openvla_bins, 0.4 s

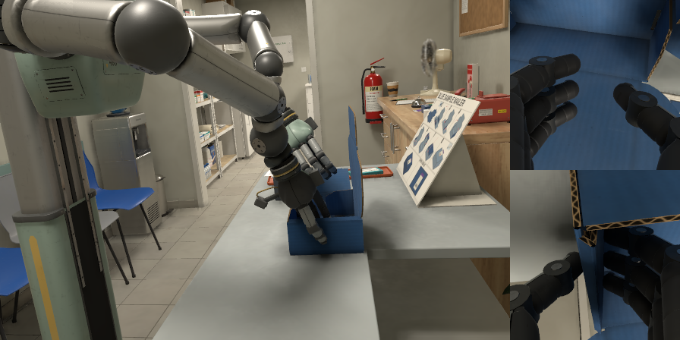R 139 133 914, 48 85 24, 11 -32 94, 13, tips 0 -17 145, 23 16 145, 0 14 146, -23 12 145. L 171 6 1057, 58 81 -9, 26 -8 96, 28, tips 0 25 144, 23 -20 146, 0 -21 146, -23 -22 146. Base. Camera 393, -10 -97 -22

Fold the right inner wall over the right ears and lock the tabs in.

128 128 128 128 128 128 0 128 128 128 128 128 128 128 128 128 128 128 128 136 136 63 96 147 185 82 128 128 128 128 127 128 128 127 128 128 127 128 128 128 128
